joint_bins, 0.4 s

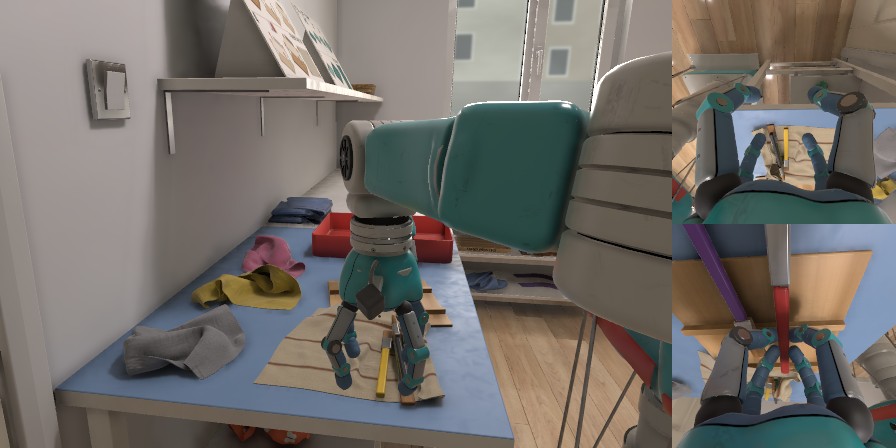R joints 73 68 -65 112 97 -77 -87, 438 -228 43, -4 22 -97, -82 55 16, 17, tips 0 -15 122, 14 0 123, 0 15 122, -14 0 122. L joints 92 67 -75 114 -80 87 112, 432 228 112, 0 0 -100, 71 70 0, 69, tips 0 42 123, 41 0 123, 0 -41 123, -41 0 123. Torso joints 296. Base. Camera 398 663 371, 17 -95 -24, -98 -18 0

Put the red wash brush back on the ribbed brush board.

118 134 128 125 128 135 107 31 128 121 131 138 129 132 128 137 132 118 129 132 128 128 128 128 128 128 128 142 128 128 128 128 128 128 128 128 128 128 128 128 128 128 128 128
